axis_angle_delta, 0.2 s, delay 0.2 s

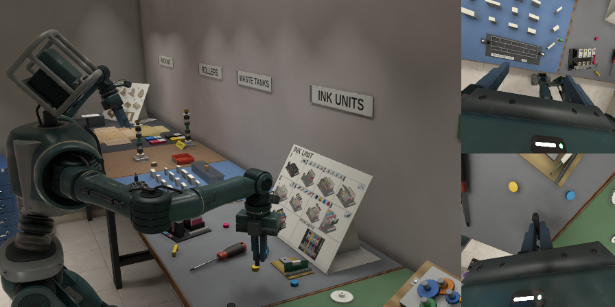R 478 -437 89, 0 0 -100, 71 -70 0, 9. L 316 387 319, 33 -16 -93, -2 -99 16, 110. Base. Camera -49 -1510 703, 38 89 -27, 92 -40 -4

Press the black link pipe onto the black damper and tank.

right position: -1.7 10.2 1.1; rotation: 0.08 0.02 -1.00 6.0; gripper: 0.0
left position: 0.0 0.0 0.0
base: 0.0 0.0 0.0
